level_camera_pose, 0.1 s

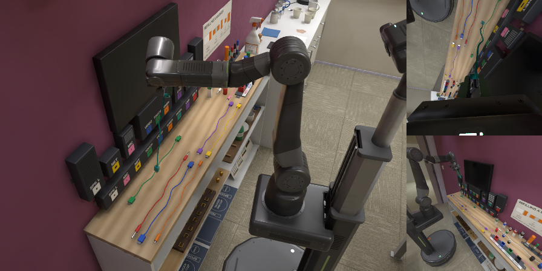R -131 671 970, -3 90 43, -100 0 -6, 19. Base. Camera 1113, 0 67 74, 100 0 0
R467668492497590543400500494019 B500500500

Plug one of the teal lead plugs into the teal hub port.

R467668491498590543400500496000
